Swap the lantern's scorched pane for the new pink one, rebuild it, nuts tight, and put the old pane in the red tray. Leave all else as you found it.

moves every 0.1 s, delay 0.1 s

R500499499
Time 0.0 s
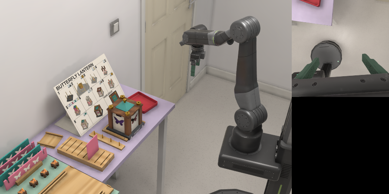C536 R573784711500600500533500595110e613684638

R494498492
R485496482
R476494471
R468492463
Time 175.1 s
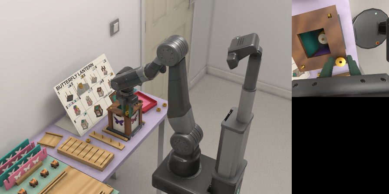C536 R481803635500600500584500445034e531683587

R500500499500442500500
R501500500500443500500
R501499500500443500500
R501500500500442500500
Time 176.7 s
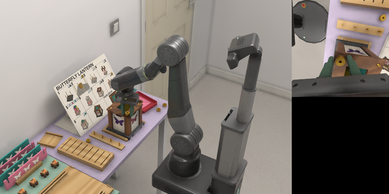C536 R481803635500600500402500517034e531683587

R501500500500442500500
R501500499500447500466
R500500499500467500500
R500499500
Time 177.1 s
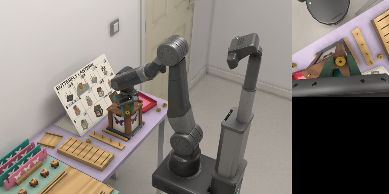C536 R481803635500600500422500437034e531683587

hold
R501500500500500501500
hold
R501500499500500500500
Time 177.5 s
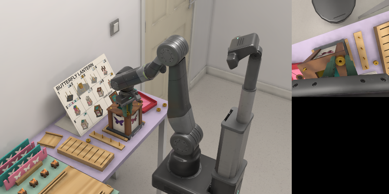C536 R481803635500600500429500429024e531683587

hold
hold
R501500499500525500500
R501500499500549500500
R501500499500557500500
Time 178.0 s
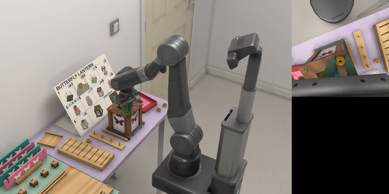C536 R481803635500600500419500441024e531683587

R501500499500558500500
R500500499500558500500
R500500499500558500500
R500500499500558500500
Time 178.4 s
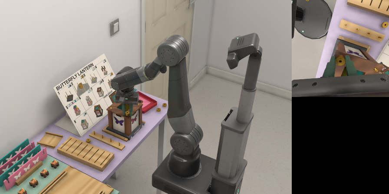C536 R481803635500600500403500524024e531683587

R500500499500558500500
R500500499500558500500
R500500500500558500500
R499500500500558500500
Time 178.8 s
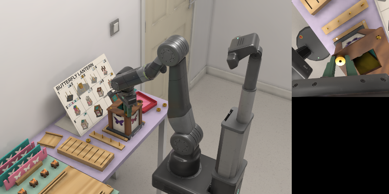C536 R481803635500600500458500591024e531683587

R499500500500558500500
R499500500500557501500
R499500500500557501500
R499500500500558500500
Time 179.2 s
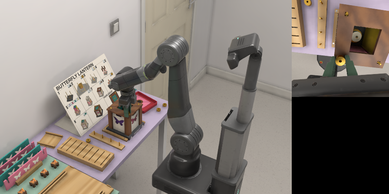C536 R481803635501600500543500590024e531683587

R500500501500558500500
R500500501500558501500
R500500501500558501500
R500500501500558500500
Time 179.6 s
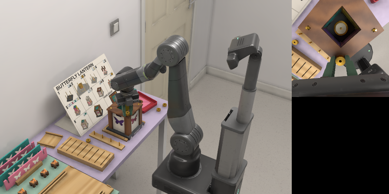C536 R481803634500600500597500524024e531683587

R500500501500558500500
R500500501500558500500
R501500501500558500500
R501500501500558500500
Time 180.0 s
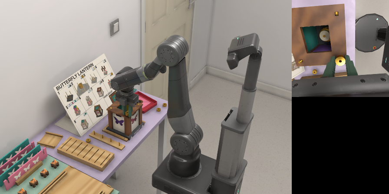C536 R481803634500600499580500440024e531683587

R501500501500558500500
R501500500500558500500
R501500500500554500510
R501500500500533500500
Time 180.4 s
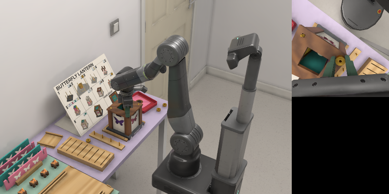C536 R481803635500600500504500400024e531683587

R501500500500511500500
hold
R500500500500496500500
R500500500500475500500
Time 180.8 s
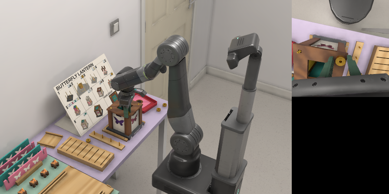C536 R481803635500600500474500403034e531683587

R501499500500453500500
R501499499500444500500
R500500499501443500500
R500500500501442500500
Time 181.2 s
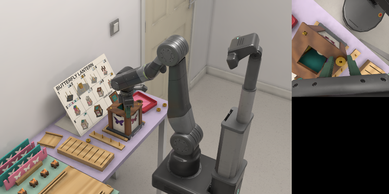C536 R481803635500600500532500405034e531683587

R501499500500442500500
R501499500500442500500
R500500499500442500500
R500500499500442500500
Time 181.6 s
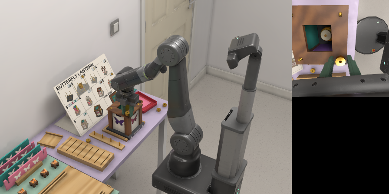C536 R481803635500600500594500465034e531683587

R500500500500443500500
R501499500500443500500
R501499500500442499500
R500499500500442500500
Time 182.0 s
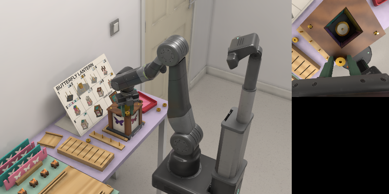C536 R481803635500600500591500540034e531683587

R500500499500442500500
R501500499501442500500
R501500500501442500500
R500499500500442500500
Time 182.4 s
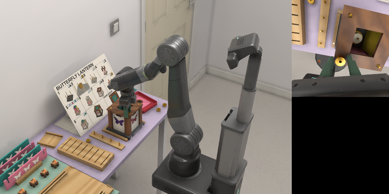C536 R481803635500600500515500599034e531683587

R500499500500443500500
R501500500500443500500
R501500500500442500500
R500500499500442500500
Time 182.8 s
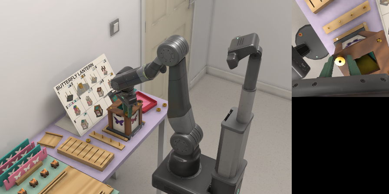C536 R481803635500600500433500575034e531683587

R500499499501442500500
R501499500501442500500
R501499500500442500500
R500500500500442500500
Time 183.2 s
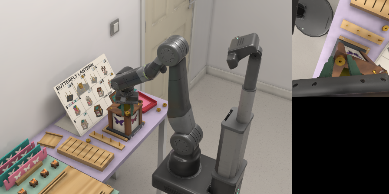C536 R481803635500600500400500495034e531682587

R500500500500447500466
R501500499500467500500
hold
hold
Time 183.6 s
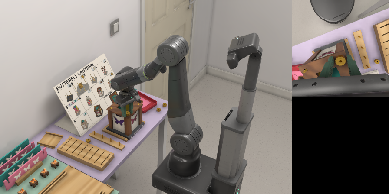C536 R481803635500600500428500430034e531683587

R500499500500500500500
hold
hold
hold
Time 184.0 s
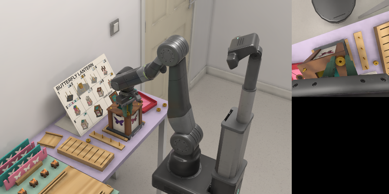C536 R481803635500600500429500429024e531683587

hold
R500499500500524500500
R500499500500549500500
R500499500500557500500
R500499500500558500500
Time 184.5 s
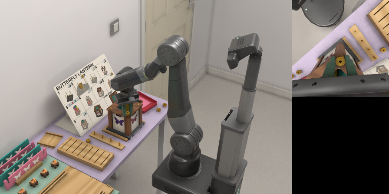C536 R481803635500600500405500470024e531683587

R500499500500558500500
R500500500500558500500
R500500500500558500500
R500500500500558500500
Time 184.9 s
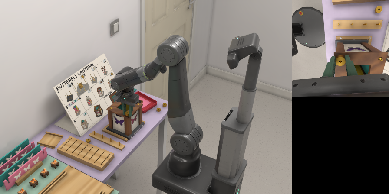C536 R481803635500600500416500555024e531683587

R500500500500558500500
R500500500500558500500
R500500500500558500500
R500500500500558500500
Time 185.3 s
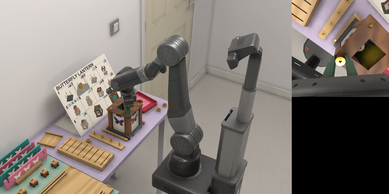C536 R481803635500600500490500599024e531683587

R500500500500558500500
R500500500500557500500
R500500500500557500500
R500500500500558500500
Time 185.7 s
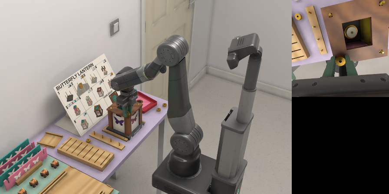C536 R481803635500600500570500571024e530683587

R500500500500558500500
R500500500500558500500
R500500500500558500500
R500500500500558500500
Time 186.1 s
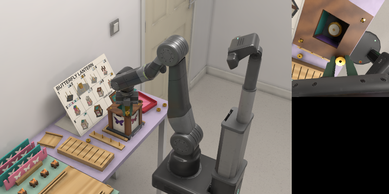C536 R481803635500600500600500491024e530683587

R500500500500558500500
R500500500500558500500
R500500500500558500500
R500500500500558500500
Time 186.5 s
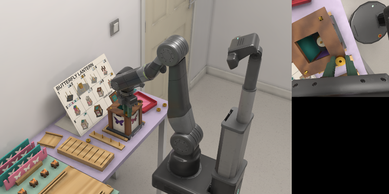C536 R481803635500600500556500417024e531683587

R500500500500558500500
R500500500500554500510
R500500500500533500500
R500500500500511500500
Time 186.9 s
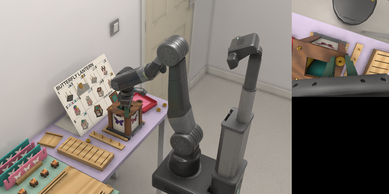C536 R481803635500600500478500402024e531683587

hold
hold
hold
hold
hold
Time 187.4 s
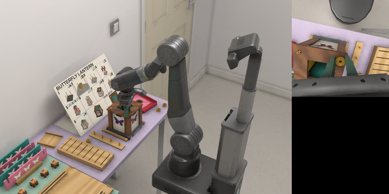C536 R481803635500600500474500403032e531683587

R501499500500496500500
R501499500500475500500
R501500499500454500500
R500500499500444500500
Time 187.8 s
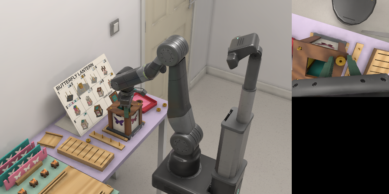C536 R481803635500600500491500400034e531683587

R500499500500442500500
R500499500500442500500
R501499500500442500500
R501500499500442500500
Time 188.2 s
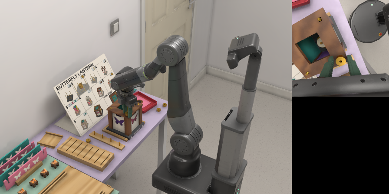C536 R481803635500600500570500428034e530683587

R501500499500442500500
R500499500500442500500
R500499500500442500500
R501500500500442500500
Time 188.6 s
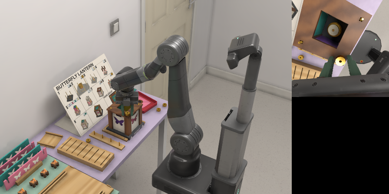C536 R481803635500600500600500509034e531683587

R501500499500446500466
R500499499500467500500
R500499500500489500500
hold
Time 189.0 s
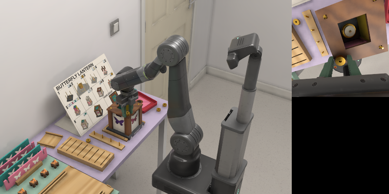C536 R481803635500600500568500573034e531683587

hold
hold
R501500499500504500500
R501500499500521500500
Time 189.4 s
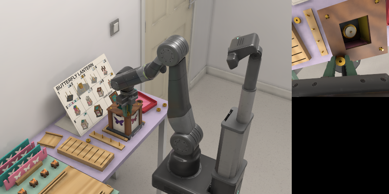C536 R481803635500600500567500574022e531683587

R501500499500539500500
R501500499500547500500
R501500499500549500500
R500500499500549500500
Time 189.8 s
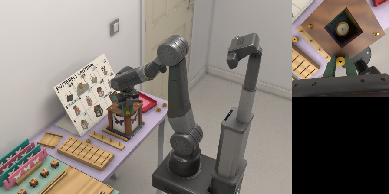C536 R481803635500600500594500533022e531683587

R500500499500549500500
R500500499500549500500
R500500499500549500500
R500500499500549500500
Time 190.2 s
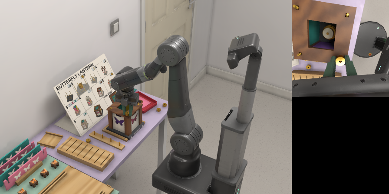C536 R481803635500600500591500459022e531683587

R500500500500549500500
R500500500500549500500
R500500500500546500500
R499500500500529500500
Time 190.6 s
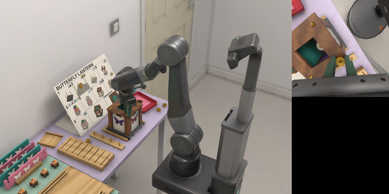C536 R481803635500600500540500408022e531683587

hold
hold
hold
R500500500500501501518
hold
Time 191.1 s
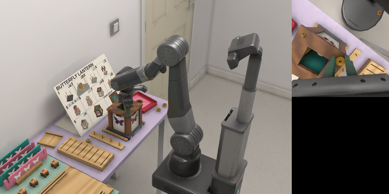C536 R481803635501600500516500401022e531683587

R500500500500501500500
hold
hold
hold
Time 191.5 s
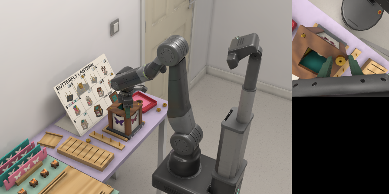C536 R481803635500600500515500401040e531683587

R500494500
R500486500
R506479506500492500500
R516475518500478500500
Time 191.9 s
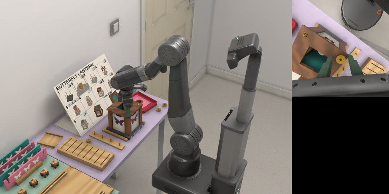C536 R481800635500600500515500401040e532682586

R525478530500467500500
R531488540500462500500
R534499545500460500500
R536507546500460499500
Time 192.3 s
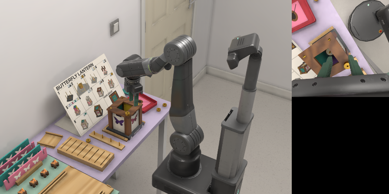C536 R491792647500600500556500417040e537681587

R536511545501460499500
R535514544501460500500
R534518543501460500500
R533521543501460499500
